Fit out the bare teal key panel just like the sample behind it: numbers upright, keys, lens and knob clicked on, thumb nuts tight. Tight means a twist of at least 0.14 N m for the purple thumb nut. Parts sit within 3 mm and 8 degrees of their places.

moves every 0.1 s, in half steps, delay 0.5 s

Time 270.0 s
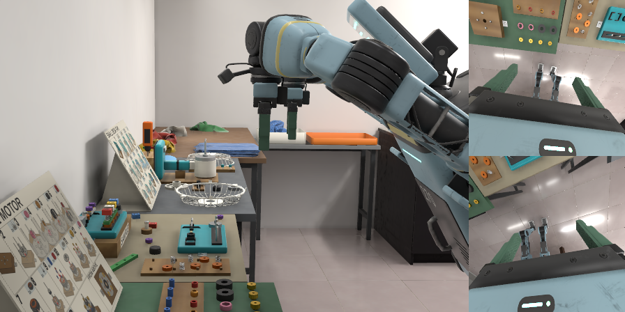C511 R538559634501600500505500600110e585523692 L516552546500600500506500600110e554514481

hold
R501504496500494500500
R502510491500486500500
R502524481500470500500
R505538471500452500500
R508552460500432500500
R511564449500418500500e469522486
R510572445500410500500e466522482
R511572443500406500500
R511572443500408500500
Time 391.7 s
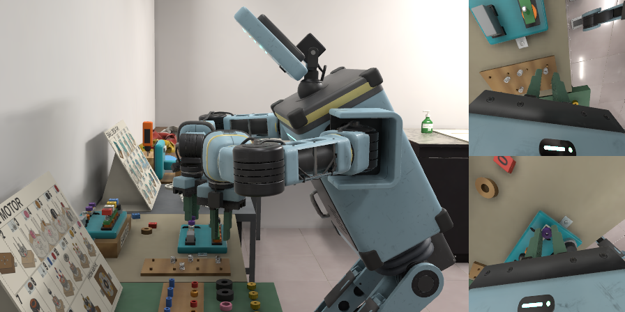C511 R470624654500600500569500573019e482564731 L492617589500600500592500461021e512558515

R500500502500500500510
R500500502500492500509
R500500502500450500500
R502500500500406500500e500490500
R500500500500384500500
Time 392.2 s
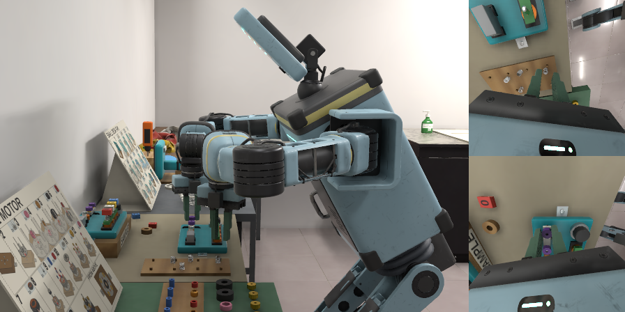C511 R470624654500600500596500529019e482565731 L492617589500600500592500461021e511559515

R500498500502380500500
R500500500502380500500e498492496
R500500498502380500500
R500500500500380500500
R500500500500380500500e500494502
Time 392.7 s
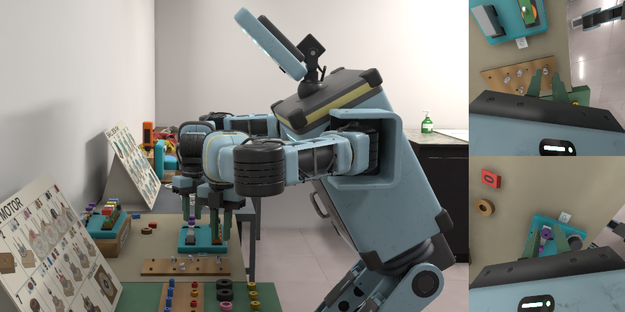C511 R471624654500600500573500569028e482565731 L492617589500600500592500461021e511559515

R500500500502380500500
R500500500502380500500e498490496
R500500500502382500500
R500498500500384500500
R500500500500386500500e500492500
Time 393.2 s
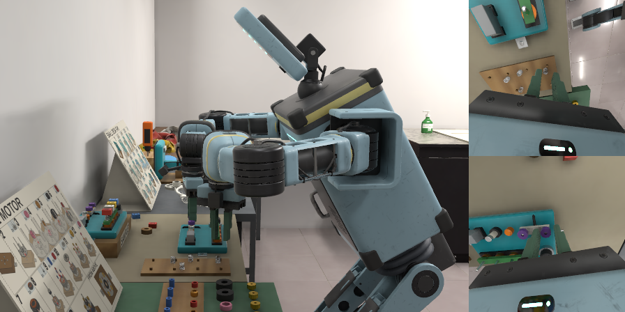C511 R471624654500600500470500595028e482563731 L492617589500600500592500461021e512559515

R500500500502386500500
R500500500502386500500
R500500500502386500500
R498500500500386500500e500492500
R500500500500384500500
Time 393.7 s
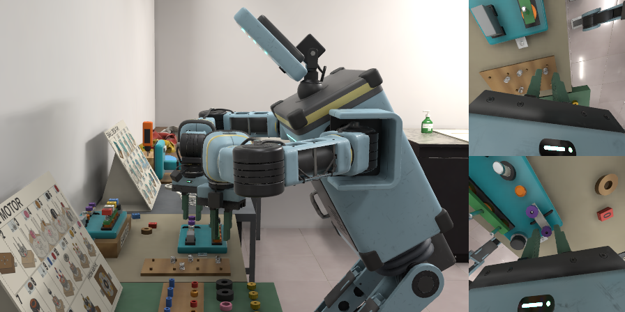C511 R471624654500600500401500517028e482561731 L492617589500600500592500461021e511559515

R500500500500386500500
R500500500502386500500e500496500
R500500500502386500500
R500500498500386500500e500494502
R500500500500386500500
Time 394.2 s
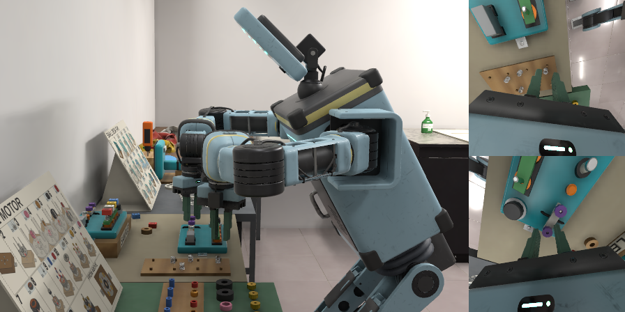C511 R470624654500600500438500422028e482560730 L492617589500600500592500461021e511559515

R500498500500386500500
R500500500500404500500e500494500
R500504500500446500500
R500502500500500500485
R500502500500560500500
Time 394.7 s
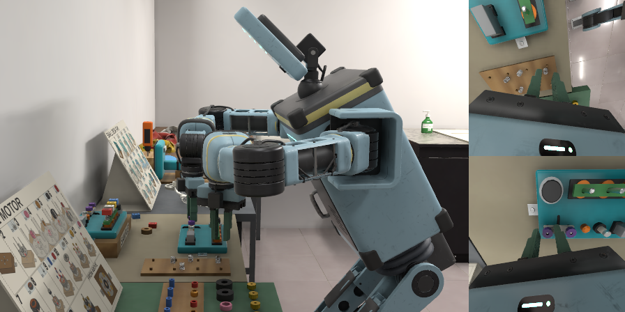C511 R471624654500600500538500408028e482559730 L492617589500600500592500461021e512559515

R500500500500600500500e500502500
R498500502500614500500
R498500502500616500500
R498500502500616500493e500502502
R498500502500616500504
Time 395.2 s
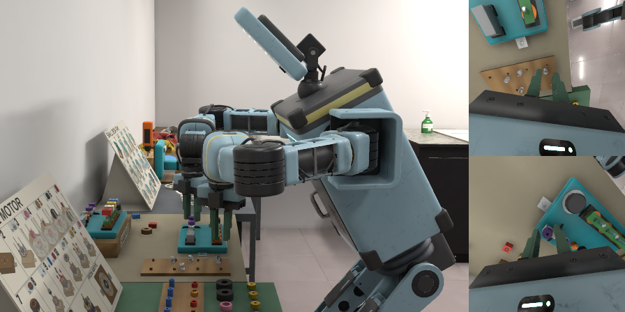C511 R471624654500600500575500434022e482558730 L492617589500600500592500461021e512559515

R498502504500614500500
R498502504500614500500e500502500
R498502504500616500500
R498502506500616500500
R498502506500616500500e502504504
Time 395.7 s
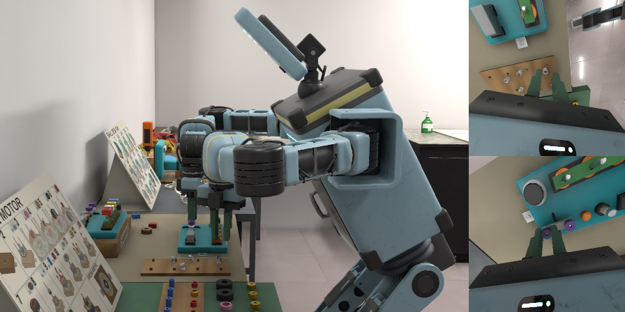C511 R471624654500600500480500402018e482559730 L492617589500600500592500461021e512559515

R498502506500616500500
R500502506500616500500
R500502506500616500500e500504500
R500502506502616500500
R500502506502620498500
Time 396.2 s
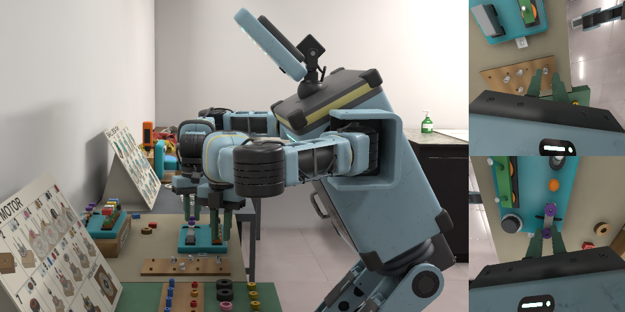C511 R471624653500600500405500469018e482561730 L492617589500600500592500461021e511559515

R502502506500622498500
R502502506500620500500e502504504
R502502506500620500500
R502502504500622500500
R502502504500622498500e502508504
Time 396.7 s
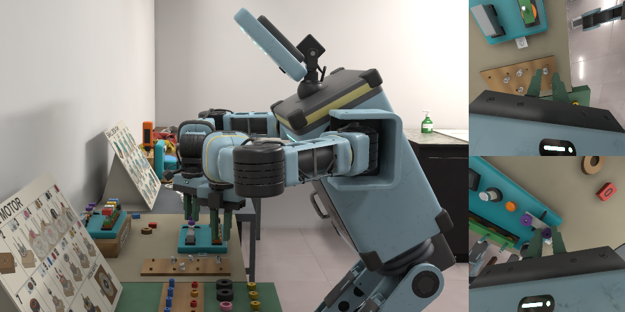C511 R470624653500600500428500569018e482562730 L492617589500600500592500461021e511559515

R502502504500620498500
R502502504500620500500
R502502504500620500500e502508506
R502502502500590500500
R502502502500542500500
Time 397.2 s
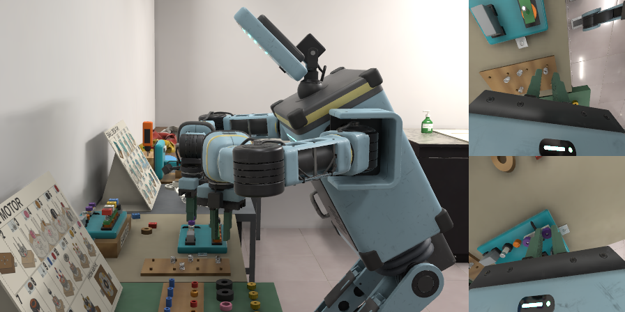C511 R470624654500600500531500595018e482564730 L492617589500600500592500461021e512559515

hold
R500502502500502500500
hold
R500502502500500500510
hold
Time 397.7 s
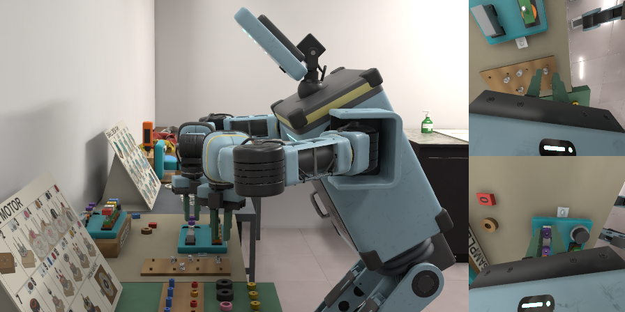C511 R470624654500600500595500530018e482566731 L492617589500600500592500461021e512559515

R500500502500498500500
R502498500500470500500
R500498500500426500500
R500498500500398500500e498488498
R500500500500390500500
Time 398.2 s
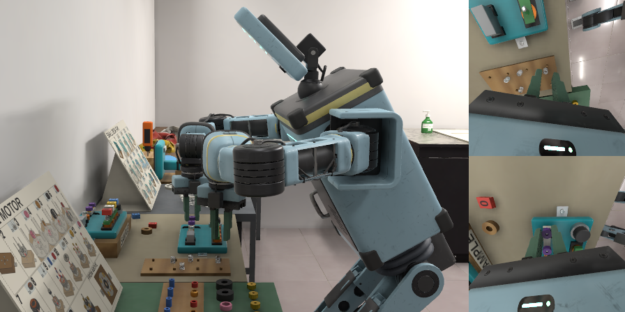C511 R470624654500600500596500528026e482566731 L492617589500600500592500461021e512559515

R500500498502388500500
R500500500502388500500e498488496
R500500500500388500500
R500500500500388500500
R500500500500388500500
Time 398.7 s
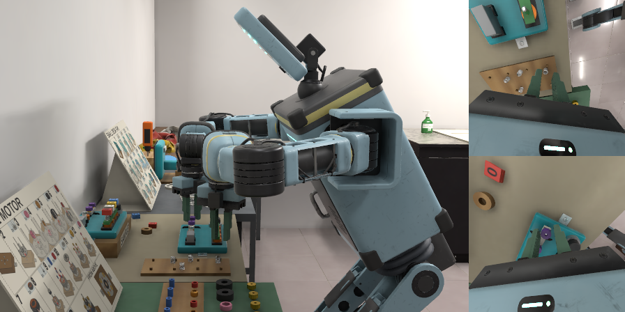C511 R471624654500600500566500575028e482565731 L492617589500600500592500461021e511559515

R500500500502388500500e498488496
R500500500502388500500
R500500500502388500500
R500500500500390500500
R500500500500388500500e500492500
